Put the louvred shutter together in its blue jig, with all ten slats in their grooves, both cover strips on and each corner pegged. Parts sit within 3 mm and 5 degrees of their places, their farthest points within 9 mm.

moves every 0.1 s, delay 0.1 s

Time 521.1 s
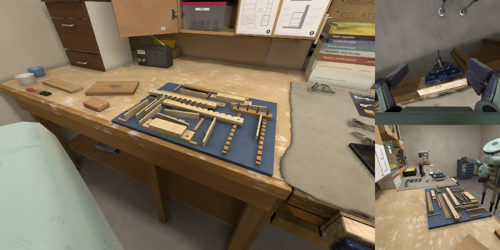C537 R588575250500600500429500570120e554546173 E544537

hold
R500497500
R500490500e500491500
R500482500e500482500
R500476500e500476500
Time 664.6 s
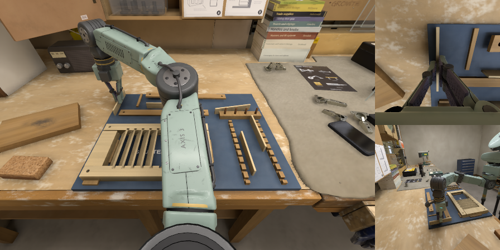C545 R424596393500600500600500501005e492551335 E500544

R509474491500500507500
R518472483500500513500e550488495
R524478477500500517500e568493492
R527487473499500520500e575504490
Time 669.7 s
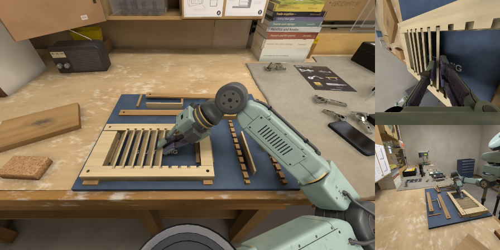C545 R481596331429571500571571500011e583594276 E500544

R536486498500500487500e507468489
R546494498500500483500e506469486
R550499498500500481500e505473485
R551501498500500481500e503474485
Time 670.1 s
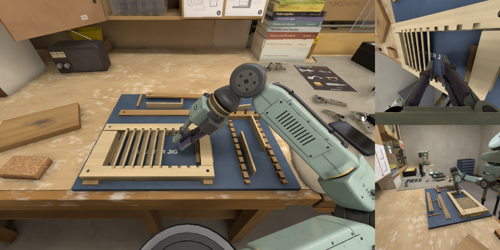C545 R495590330441581500581559500014e585583272 E500544

R552501498500500480500e503475484
R553501498500500480500e502467478
R552500498499500480500e500456473
R553501497499500480500e497452469
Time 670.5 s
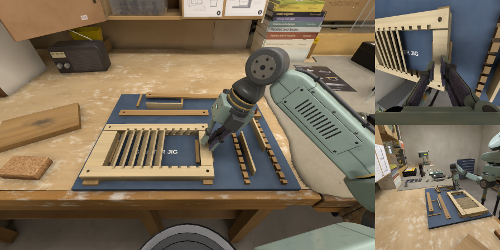C545 R516590329465594501594535500014e586572264 E500544

R551501497500499481500e495461474
R549501498500499482500e496475480
R538500499500500485500e497485488
R526500499500500490500e495483490
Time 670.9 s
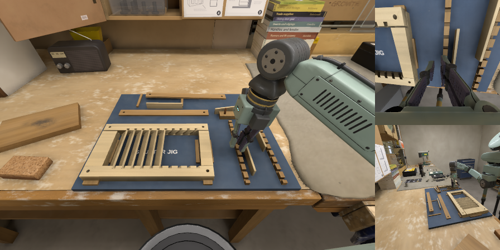C545 R537590328490600500600510501014e585557253 E500544

R512500500500500494500
R504500500
hold
hold
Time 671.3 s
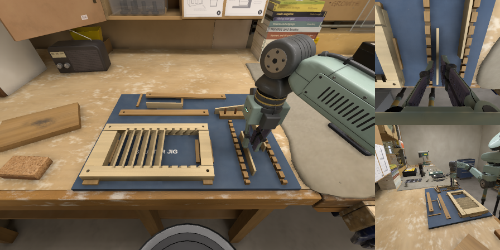C545 R544590328500600500600500500014e584552251 E500544

R500506500
R499512500
R500515500
R500513500e502506497
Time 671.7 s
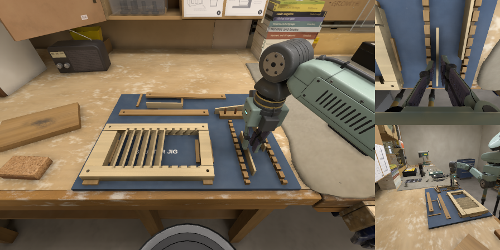C545 R544592328500600500600500500014e584554251 E500544

R500508500e501502497
hold
hold
R500500500500500500486
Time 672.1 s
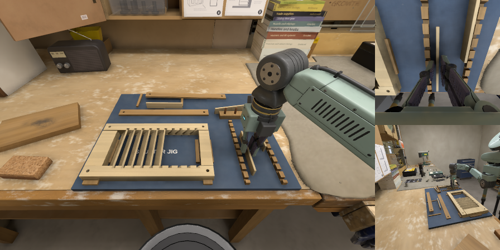C545 R544596328500600500600500500014e585555250 E500544

hold
hold
hold
hold
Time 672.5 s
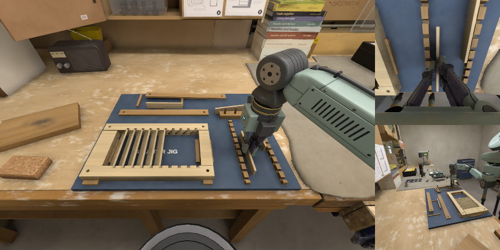C545 R544596328500600500600500500006e585555250 E500544

hold
hold
hold
R499493500500500501500
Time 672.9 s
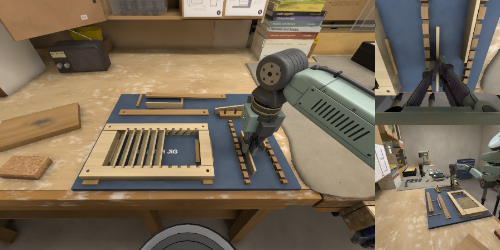C545 R544596328500600500600500500005e585555250 E500544

R497486500500500502500
R486479501500500506500
R474477501500500511500e499497507
R466482502500500515500e501503509
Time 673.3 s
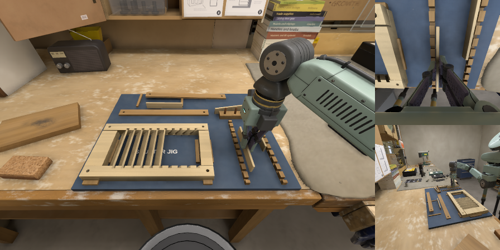C545 R540590328494600500600506500005e584554251 E500544

R462489502500500518500e502510510
R461496503500500519500e504517510
R461499503500500519500e504520510
R460499502500500519500e504522510
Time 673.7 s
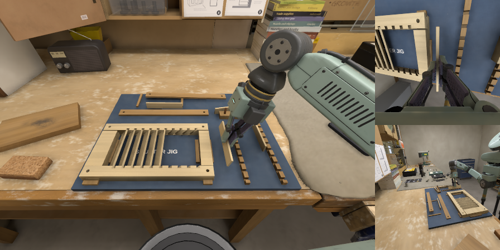C545 R524586329471596500596529500005e585557255 E500544

R461500502500500518500e503522510
R460500502500500519500e502524511
R460501502500500519500e502528511
R461502502500500518500e502530510
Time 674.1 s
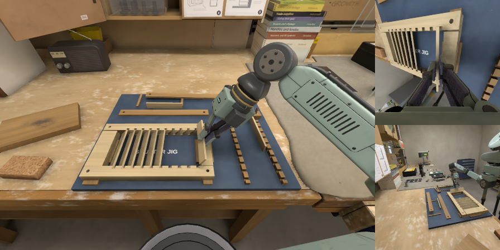C545 R508586330447585500585553500005e586566259 E500544

R464505502500500517500e501531509
R473508502500500513500e501527507
R483510501500500508500e500521503
R493507500e500509500
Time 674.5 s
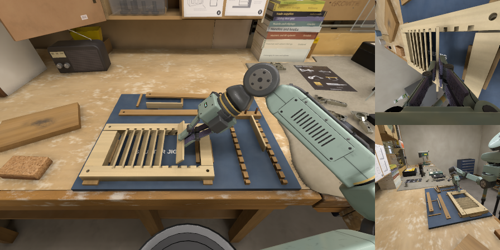C545 R495588331430572499572570500005e587578264 E500544

R498503500500500501500e500504500
Re500500500
hold
hold
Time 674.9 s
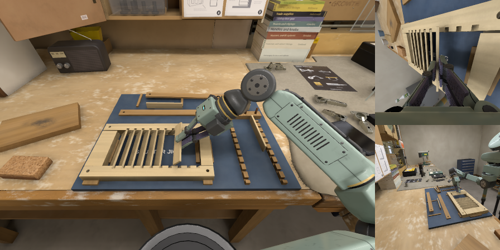C545 R494589331429571499571571500005e587581264 E500544

R498502499
R496504499
R495504500
R496504500
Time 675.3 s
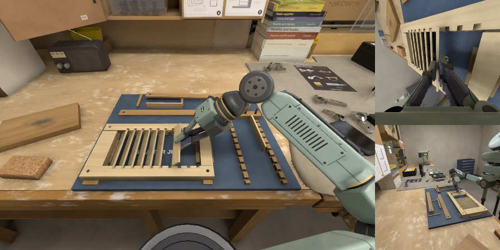C545 R492590331429571499571571500005e587581264 E500544

R497504500
R497504500
R497504500
R497504500
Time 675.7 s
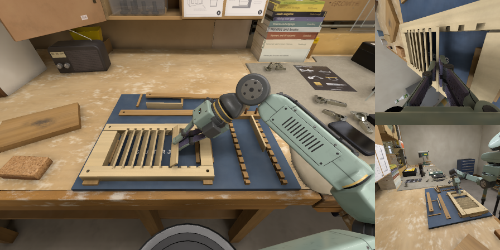C545 R491592331429571499571571500005e586582265 E500544

R495505500
R492508500e501500500
R490510500
R490510500
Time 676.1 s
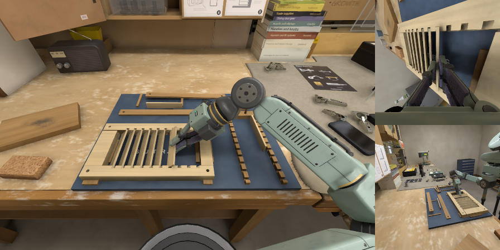C545 R489594331429570499570571500005e586581265 E500544

R492508500
R494506500
R497503500
hold
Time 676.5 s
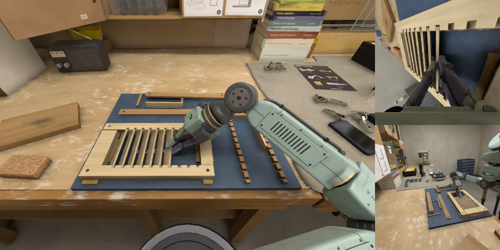C545 R485597331429571499571571500005e586582267 E500544

hold
R501500500500500500510
R500500500500500500505
hold
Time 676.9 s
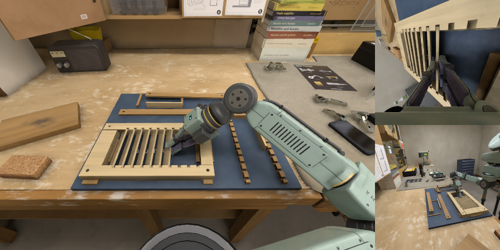C545 R485597331429571499571571500010e586582267 E500544

hold
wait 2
R505494500
R512487501e501494495
R522482504500501496500e502484494
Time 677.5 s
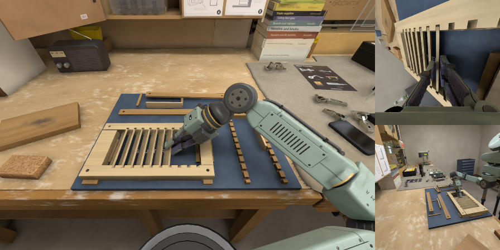C545 R486596330429571499571571500011e586582267 E500544

R530481506500500491503e501475496
R542487511500500486500e500471497
R551494514500500483500e499470496
R557499515500500481500e498471496
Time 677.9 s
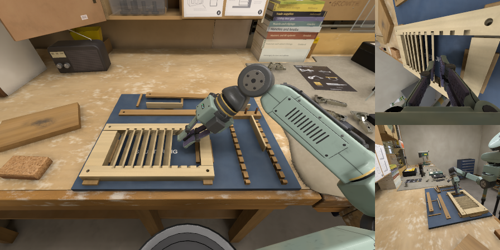C545 R498590333437578500578563500011e586574265 E500544

R558501515500500481500e497474497
R558501515500500481500e497477498
R559501516500500481500e496476499
R559501516500500480500e495476501
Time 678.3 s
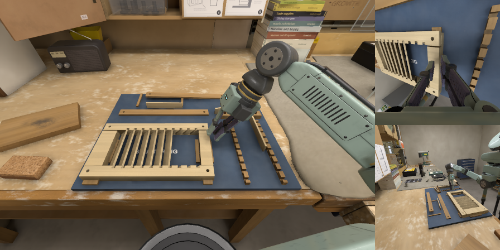C545 R521590339459591500591541500014e585564263 E500544

R557502515500500480500e495479502
R557501515500500480500e495481503
R553501514500500482500e495483503
R542501511500500485500e496488503
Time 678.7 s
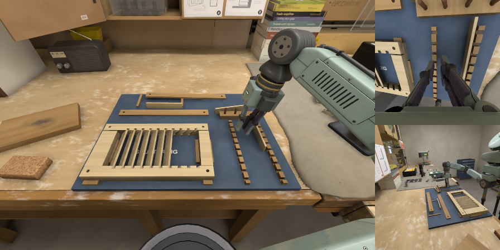C545 R545590345484599500599516500014e584556264 E500544

R529501508500500490500e497492502
R515500505501500494500
hold
hold
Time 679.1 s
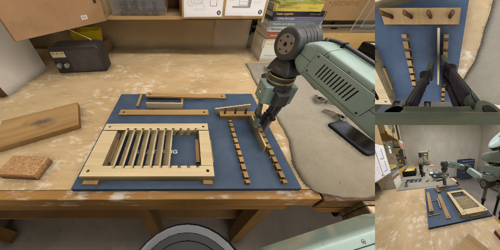C545 R558590349499600500600501500014e582552265 E500544

R500501500
hold
hold
R500506500
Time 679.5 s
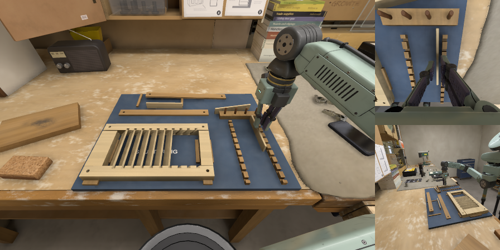C545 R558590349500600500600500500014e582552265 E500544

R500512500
R500515499
R500513499
R500508500
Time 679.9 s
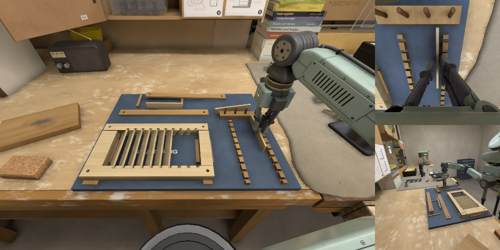C545 R558594349500600500600500500014e583554264 E500544

hold
hold
R500500500500500500486
hold
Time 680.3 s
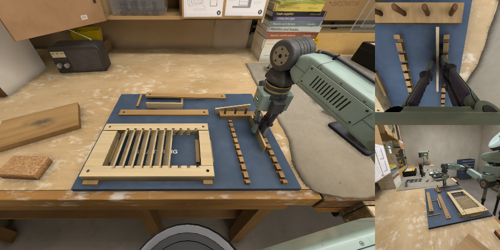C545 R558596349500600500600500500014e583555264 E500544

hold
hold
hold
hold
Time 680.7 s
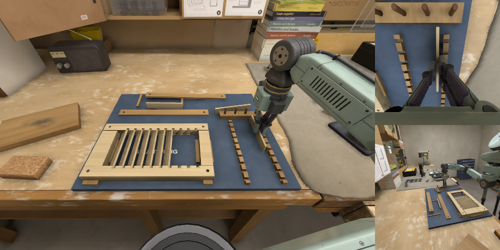C545 R558596349500600500600500500006e583555264 E500544

hold
hold
R498492499500500501500
R492484497500500503500e498493500
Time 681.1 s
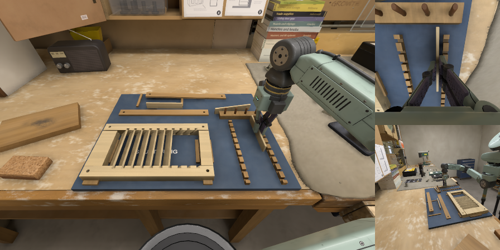C545 R558596349500600500600500500005e583555264 E500544

R477480493500500509500e499495498
R461482488500500515500e501502497
R451489485499500519500e504513496
R449495484499500521500e506521496
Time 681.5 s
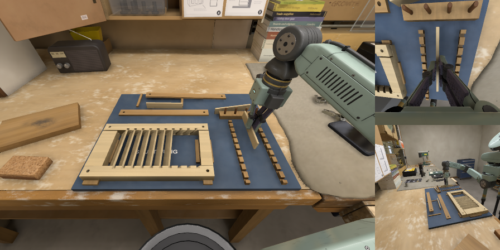C545 R547589345486599501599514500005e583554263 E500544

R447498483500500522500e507526494
R447499483500500522500e506526494
R446500483500500522500e505527495
R446499484500500522500e505532496
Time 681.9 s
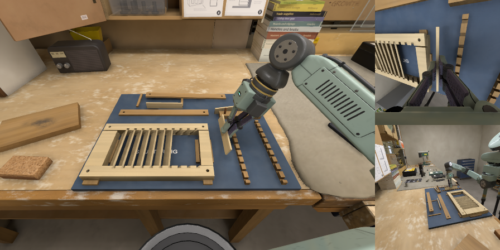C545 R526588339458591500591542500005e586563261 E500544

R447500483500500521500e504534497
R451501484500500520500e502533498
R460503487500500516500e502529498
R474505492500500511500e500522499
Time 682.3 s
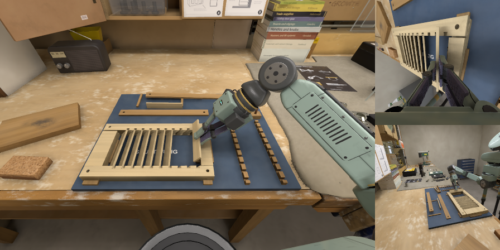C545 R505588332435576501576565500005e587575260 E500544

R487504496
R495502499500500503500
hold
hold
